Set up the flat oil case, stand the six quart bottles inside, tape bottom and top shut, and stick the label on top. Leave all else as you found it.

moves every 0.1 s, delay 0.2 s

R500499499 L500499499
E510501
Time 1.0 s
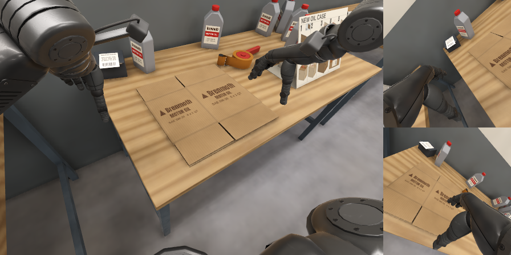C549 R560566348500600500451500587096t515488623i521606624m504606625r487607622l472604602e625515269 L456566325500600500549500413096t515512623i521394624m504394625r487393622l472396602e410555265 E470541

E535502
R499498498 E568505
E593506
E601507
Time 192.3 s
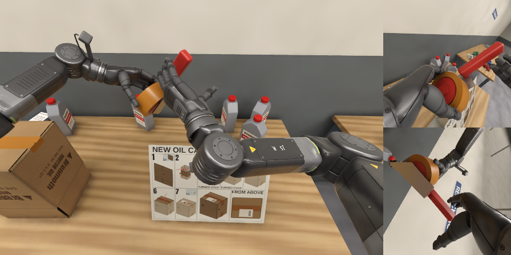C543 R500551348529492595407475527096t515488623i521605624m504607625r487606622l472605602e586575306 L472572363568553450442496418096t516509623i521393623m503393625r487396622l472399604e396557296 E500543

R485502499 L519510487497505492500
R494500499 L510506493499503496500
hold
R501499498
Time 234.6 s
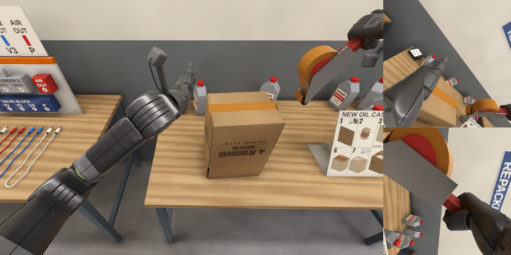C543 R635545389570559541454493589000t522560607i521539576m506538566r491534562l478533560e624550280 L518558357592510539540476412029t556396575i526357597m505349605r482355598l460377585e425597297 E500543

hold
hold
R497497497
R496497497
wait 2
Lm500498498
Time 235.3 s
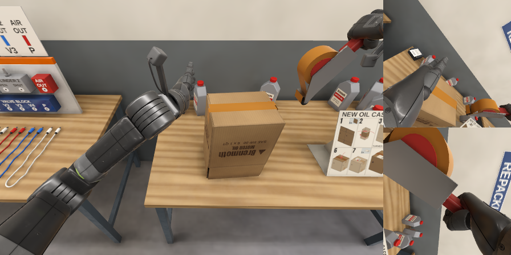C543 R635545389570559541454493589000t522560607i521539576m506538566r491534562l478533560e624550280 L518558356592510539540476411029t556396575i526357597m505349605r482355598l460377585e425597297 E500543

Lt505503500
Lt525524510i498504503m500504502r501501501
Lt528557527i497505505m500513507r502504503l502500500
Lt505587538i496508507m499517506r504506504l505499499
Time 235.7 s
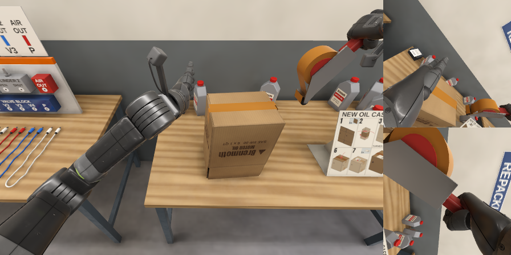C543 R634545389570559541454493589000t522560607i521539576m506538566r491534562l478533560e624550280 L518558356592510539540476411031t559398575i526357598m505348604r482355598l460377585e425597297 E500543

Lt460600529i497510506m499517501r504511505l508499499
Lt433584507m500508497r503507502l507498498
Lt449547496
Lt473522490r501502501
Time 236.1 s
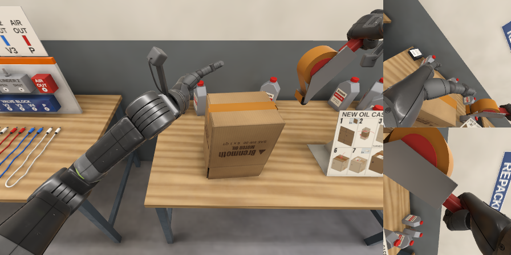C543 R634545389570559541454493589000t522560607i521539576m506538566r491534562l478533560e624550280 L518558356592510539540476411096t557500618i522369606m504369611r487366604l467376584e425597297 E500543

Lt495510492r500502501l501500500
Lt496504495i500500501m500501501r500503502l501500501
R494494498500499501500 L496499500501502501500t497493505i500506506m500507506r500507506l502505506
R487490497501498501500 L493500501501504501500t497488509i500512510m500512510r500512510l503510511
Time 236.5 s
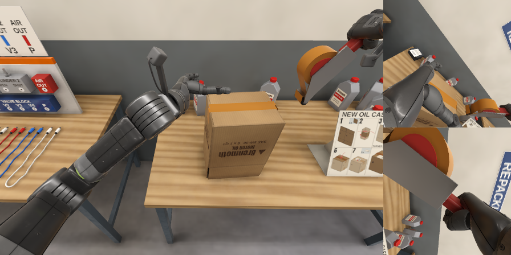C543 R634545389570559541454493589000t522560607i521539576m506538566r491534562l478533560e624550280 L518558356592510539540476411096t518535608i522371607m504369608r488369604l469375583e425597297 E500543

R473483496504496500500 L486501504502508502500i500512509m500512509r500512509l502509510
R459478495506494499500e501497499 L480503506503512503500t500496504i499502501m500501500r500506504l500503503
R448479494507492498500e499498499 L474504509505516504500t501488505i499506502m500503499r500503502l500501501
R441484493507491497500e499502500 L472504509505518505500t500503498i500502502m500502502
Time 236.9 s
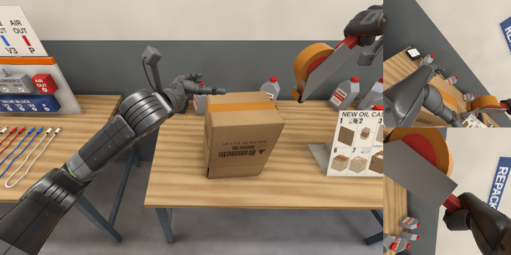C543 R628542389569557545451491587000t522560607i521539576m506538566r491534562l478533560e624550280 L515559357594511532534478408096t515525616i521382616m504381618r488381614l472385594e421596296 E500543

R439493493508491497500e497505504 L472504509505518505500t500504497l500501501
R438497493508491497500e497507504 L473504509505519505500t500504498
R440498493508492498500 L473505509505519505500t500493503i500505502m500503501
R439497492507491498500 L471504509505518505500t501477508i499513505m500508502
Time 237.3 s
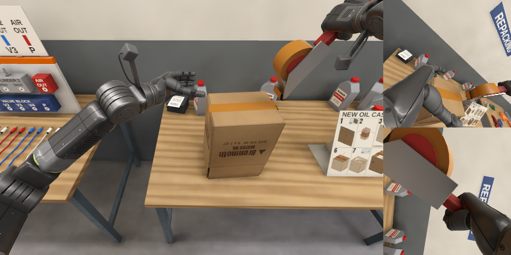C543 R607537387566547558441485579000t522560607i521539576m506539566r491534562l478533561e624550280 L506561361598516511513486402096t515524616i521383618m504382619r488383615l472386595e406589293 E500543

R438493492508491498500 L471503509505517505500t500501500i500499499m500500499
R437491491508491497500 L471503509505518505500m500497499
R438490491508491497500 L473504508505518505500
R440490490507491497500 L474503507505519505500
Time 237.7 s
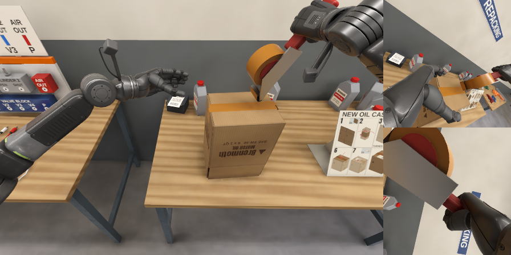C543 R584535386561537570431481570000t522560607i521539576m506539566r491534562l478533561e622552284 L496563364597523489491492401096t515515620i521388620m504386620r488383615l472386595e395578291 E500543

R441489489507491497500e480499520 L475504506505519505500
R441489488508491497500e480498519 L475503505505519505500
R441488488508491497500 L476504505505518505500
R441489487508491498500 L475503505506518505500
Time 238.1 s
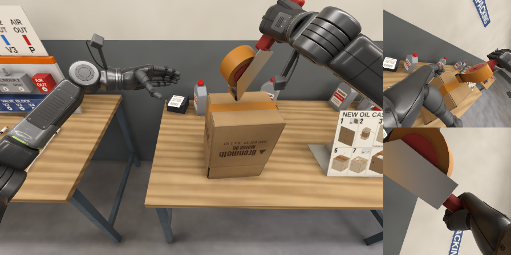C543 R561532383554526580422478559000t522560607i521539576m506539566r491534562l478533561e615554291 L485565366590530467467496406096t515523617i521384618m504383619r488383615l472386595e399579293 E500543

R441490486507491497500 L476504505505518505500
R442490485507491497500 L477504505505517505500
R442489484508491497500 L481503503504515504500
R443490483508491497500e470498518 L486502501503511503500
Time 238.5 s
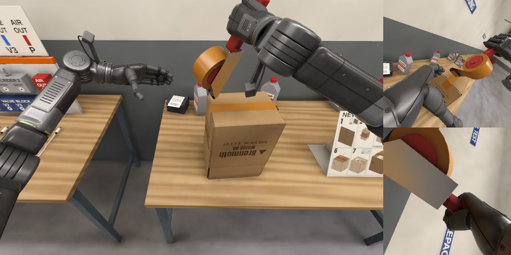C543 R538528379545514588415477547000t522560607i521539576m507539566r491534562l478533561e606554299 L476568368578538450446499416096t515523617i521384617m504383619r488383615l472386595e405575299 E500543

R444490482508491497500e471495516 L492500500502507502500
R446489480508491497500 L497500499
R454490482506493498500
R466494487504495499500
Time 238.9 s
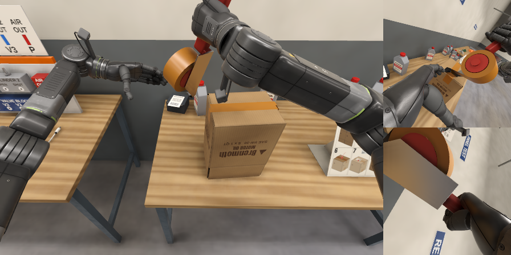C543 R516524373535502594409477534000t522560607i521539576m507539566r491534562l478533561e595553305 L470569369569542441435500424096t515523617i521384617m504383619r488383615l472386595e411569304 E500543

R482495493502497500500
R494497496501498500500
hold
hold
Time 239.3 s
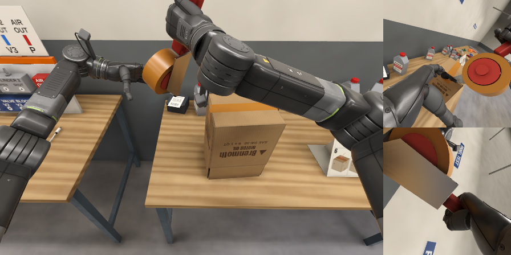C543 R504522369529495596406478527000t522560607i521539576m507539566r491534562l478533561e587553309 L470570369569542441435500424096t515523617i521384617m504383619r488383615l472386595e412569305 E500543

L501498498
hold
hold
R502498499
